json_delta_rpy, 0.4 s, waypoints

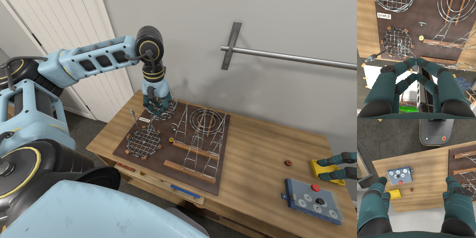R 387 -274 348, 0 0 -100, 0 100 0, 112, tips 19 -66 131, 19 66 131, -19 66 131, -19 -66 131. L 379 272 313, 0 2 -100, 29 -96 -2, 0, tips 19 6 130, 19 -7 130, -19 -6 130, -19 5 130. Base. Head 30 50. Camera 120 38 663, 56 32 -77, 50 -87 0

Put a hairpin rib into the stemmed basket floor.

{"right": {"position": {"x": -0.3, "y": 0.0, "z": 0.1}}, "left": {"position": {"x": -3.7, "y": 52.9, "z": 4.1}, "rotation": {"roll": -0.4, "pitch": -0.6, "yaw": -27.7}, "thumb": {"thumb_x": 0.0, "thumb_y": -11.6, "thumb_z": -5.8}, "index": {"index_x": 0.0, "index_y": 17.7, "index_z": -9.9}, "middle": {"middle_x": 0.0, "middle_y": 16.5, "middle_z": -8.9}, "ring": {"ring_x": 0.0, "ring_y": -16.6, "ring_z": -9.1}}, "base": {"forward": -0.2, "left": -0.1, "turn_left": 0.0}}
